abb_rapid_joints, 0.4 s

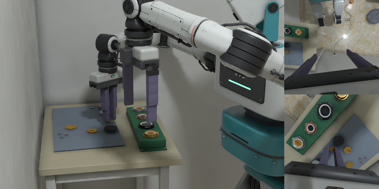R joints -47 96 51 112 -85 92 -83, 370 -429 838, 0 0 -100, 94 34 0, 20. L joints 117 6 -88 73 -65 102 -109, 440 -16 1013, 0 0 -100, 0 100 0, 128. Torso joints 234. Base. Camera 902 1015 1414, -39 -87 -31, -91 42 -1
T_ROB_R: MoveAbsJ [-46.8,95.9,51.4,112.4,-84.5,92.3,-83.0], vmax, fine, tool0;
T_ROB_R: g_MoveTo 19.6;
T_ROB_L: MoveAbsJ [117.1,5.9,-87.7,73.2,-65.2,102.1,-109.4], vmax, fine, tool0;
T_ROB_L: g_MoveTo 128.0;
Set_torso [234.0];
Set_base [0.0,0.0,0.0];

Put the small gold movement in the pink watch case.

T_ROB_R: MoveAbsJ [-40.5,93.5,52.3,116.4,-82.3,99.4,-46.6], vmax, fine, tool0;
T_ROB_R: g_MoveTo 16.5;
